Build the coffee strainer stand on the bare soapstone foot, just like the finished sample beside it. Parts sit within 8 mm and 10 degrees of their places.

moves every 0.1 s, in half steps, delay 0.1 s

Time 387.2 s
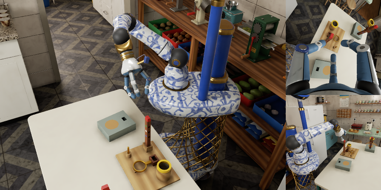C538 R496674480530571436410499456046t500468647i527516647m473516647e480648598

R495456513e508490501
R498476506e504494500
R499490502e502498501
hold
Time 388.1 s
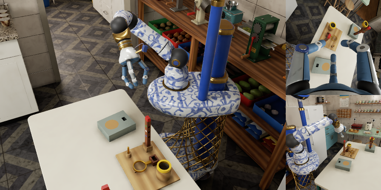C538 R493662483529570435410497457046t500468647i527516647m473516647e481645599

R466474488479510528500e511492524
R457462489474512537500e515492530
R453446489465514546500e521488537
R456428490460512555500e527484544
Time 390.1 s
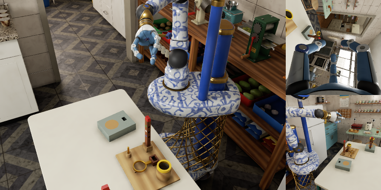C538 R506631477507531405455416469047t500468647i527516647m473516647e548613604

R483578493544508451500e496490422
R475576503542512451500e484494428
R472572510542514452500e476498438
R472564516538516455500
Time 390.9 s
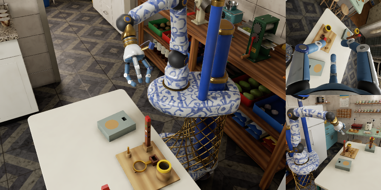C538 R497659480527568432413486452047t500468647i527516647m473516647e541611578

R488518514513508484500
R494510508508504490500e484502496
R497504503504502495500
hold
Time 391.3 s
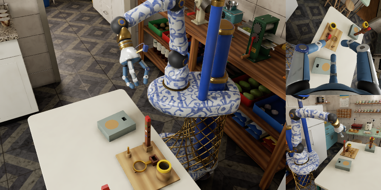C538 R495663483531571436410499456047t500468647i527516647m473516647e537612575

hold
hold
R502518496
R503540493
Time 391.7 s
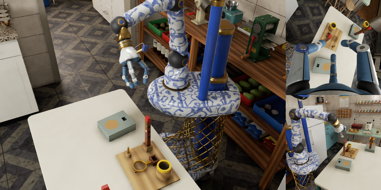C538 R495663483531571436410500456047t500468647i527516647m473516647e537612575

R505566487498500499500
R506584485
R508588482
R511580479500500500500
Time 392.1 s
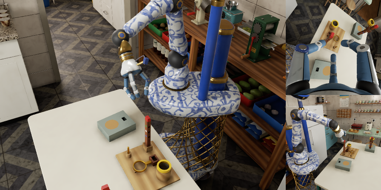C538 R496676481531570436410500456047t500468647i527516647m473516647e535612573

R511558479
R510536480
R507516488
R502506494
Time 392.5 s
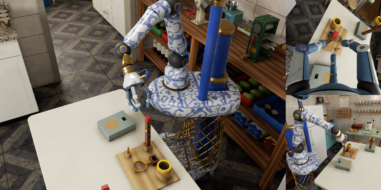C538 R498690476531570436410500456047t500468647i527516647m473516647e531614569

hold
hold
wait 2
R504510491
R510522480t500503500i498499500m502498500
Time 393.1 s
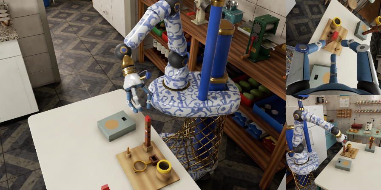C538 R498690475531570436410500456047t500468647i527516647m473516647e531614569

R513530473t500502499i498499499m502499499
R514532471t500505499i493496498m507496498
R514530471t500503500i497498500m503499500
R515528476t500502500i497498500m503499500
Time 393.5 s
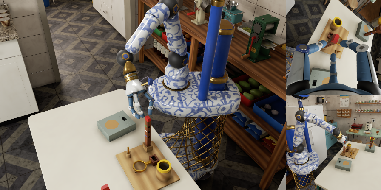C538 R501696470531570436410500456041t500471646i525514646m476514646e529615565

R511524479500500500500t500500501i501500501m499500501
R510518482t500502500i498499500m502498500
R506510490t500505499i494497498m506496498
Rt500501500i501500500m499500500
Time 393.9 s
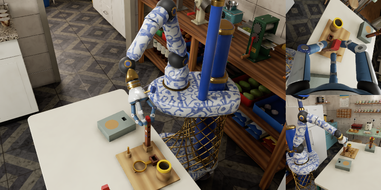C538 R503701465532570436410500456036t500473647i522513646m478513646e526617561

Rt500499501i502501501
Rt500501501i500500502m500500502
Rt500504500i497499501m503499501
Rt500506500i496498500
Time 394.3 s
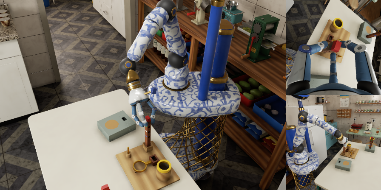C538 R503701465531570436410500456034t500475647i522512647m478512646e526617561

Rt500505500i495497500m505497500
Rt500505500i495497500m505497500
Rt500501500i495497500m505497500
Rt500502499i498498499m503498499
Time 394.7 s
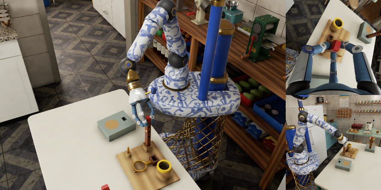C538 R503701465531570436410500456023t500480647i517510647m483510647e526617561

Rt500506497i495497497m506496496
Rt500508497i495496497m506495496
Rt500508497
Ri496495497m503496498
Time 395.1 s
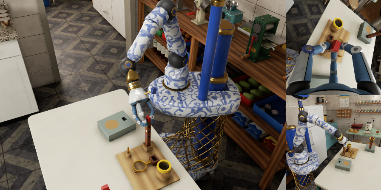C538 R503701465531570436410500456018t500481647i513509646m487509646e526617561

Ri497494498m502495499
hold
R500496500
R500480500
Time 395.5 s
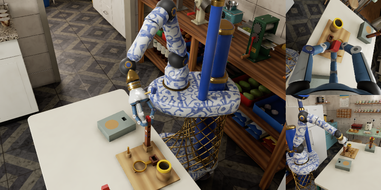C538 R503701465531570436410500456017t500481647i513509646m487509646e526617561

R499458502
R494440508i499494498m501495498
R488434519500498500500
R468448545500494500500
